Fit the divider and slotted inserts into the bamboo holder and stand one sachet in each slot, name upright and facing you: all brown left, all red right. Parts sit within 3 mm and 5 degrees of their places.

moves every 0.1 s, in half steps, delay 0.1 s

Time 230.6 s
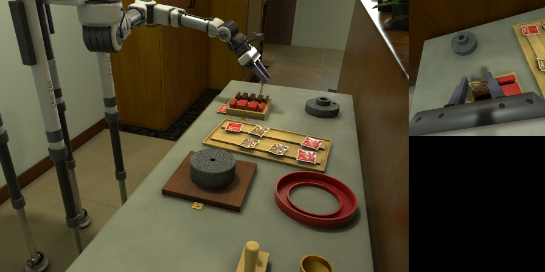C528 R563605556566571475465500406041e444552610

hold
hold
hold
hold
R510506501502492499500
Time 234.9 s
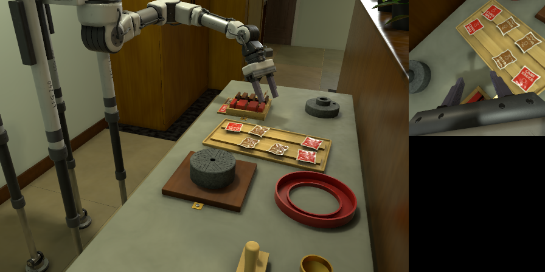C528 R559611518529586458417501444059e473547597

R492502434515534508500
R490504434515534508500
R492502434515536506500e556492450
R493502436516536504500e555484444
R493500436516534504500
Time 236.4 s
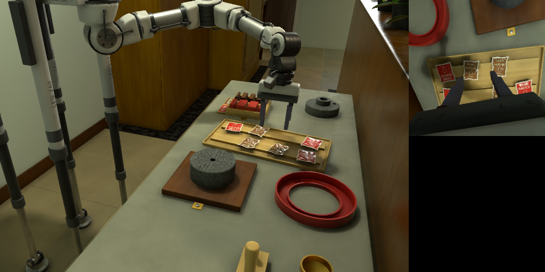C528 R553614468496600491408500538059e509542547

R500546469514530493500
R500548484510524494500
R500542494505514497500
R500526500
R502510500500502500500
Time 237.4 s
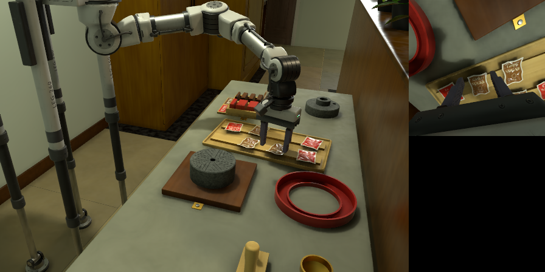C528 R553625462499600500418499557059e511546540

R500524500
R500528500
R500522500
R500514500
R500508500
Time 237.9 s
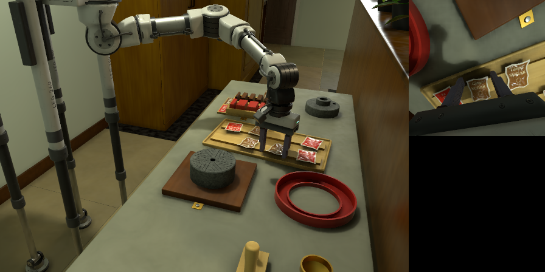C528 R553630462500600501417500556059e512549539

hold
hold
hold
R500502500500500500482
R500500500500502500500
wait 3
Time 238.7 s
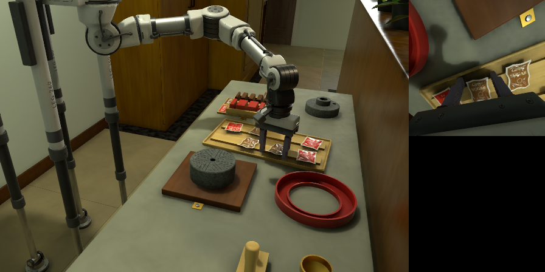C528 R553631462500600501418499557045e512550539

hold
hold
hold
R500492500485498509500
R501484502473498518500
R504476507466498522500
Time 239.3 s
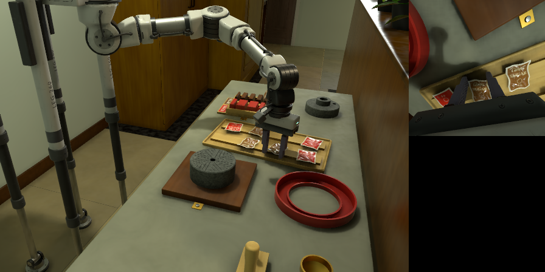C528 R553630462496600494417500556041e511552544

R504470507468500521500e490528541
R508466510475500516500e490512531
R509464515485500511500
R510464517493500504500
R511458515
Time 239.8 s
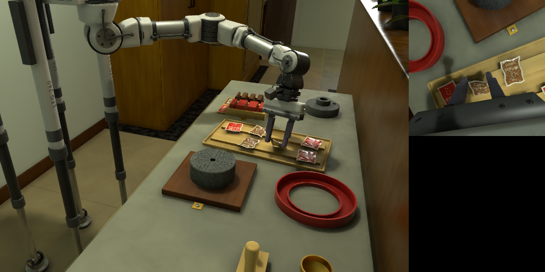C528 R555620465481594473417500556041e509556551

R509452515
R508450510
R504468507
R501488502
hold
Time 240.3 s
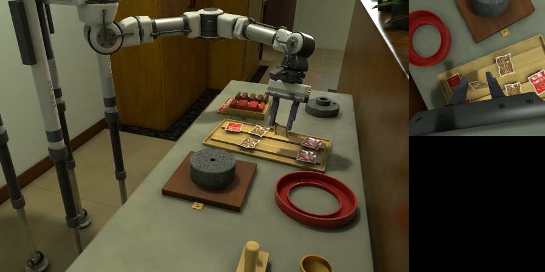C528 R557611468482594473417500556041e508552552

hold
R500482500500492502500e497484503
R499462504497484503500e493474513
R500448516495476503500
R499448529493468502500
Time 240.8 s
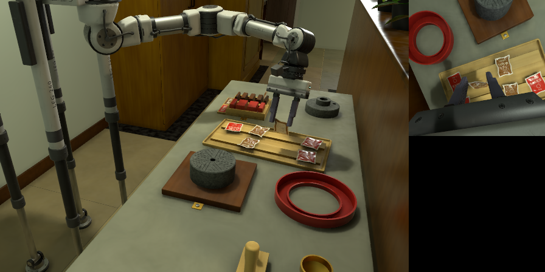C528 R557606468482594470413500549041e507548555

R499458543491464502500
R498472555491462504500e464488567
R498486564491462504500e457490572
R498494565491464502500
R500498566491464502500
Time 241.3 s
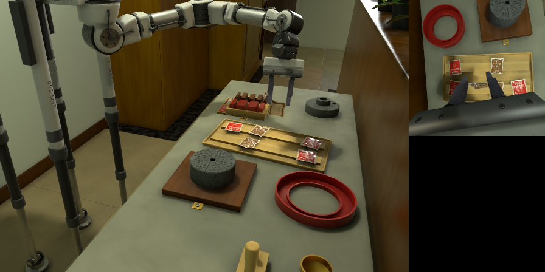C528 R557598482493591459402500518041e497545573

R500498566491464502500
R500500566492464500500e445500562
R499500568492464500500e445492556
R501500568492464500500
R501498568490462498500
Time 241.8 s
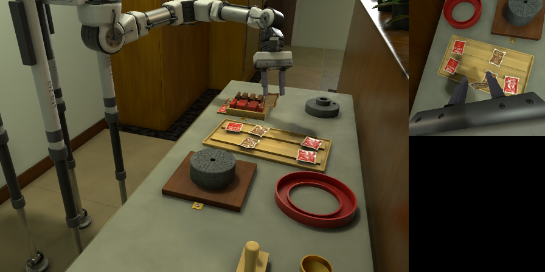C528 R557597499507587452401500484041e483545589

R499498568490462498500
R499498568492464498500e437496544
R501500568493464496500e439490538
R501500568493464496500e437490536
R501498570493464496500e438492532
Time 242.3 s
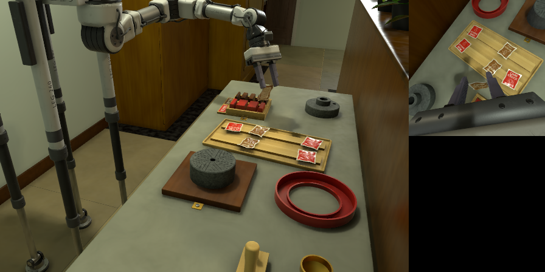C528 R557597517527583451412500452041e466544600

R501498570493464494500e437486528
R501500570493464494500
R500500572493462494500
R500498572493462494500
R500498572496464493500e448476512
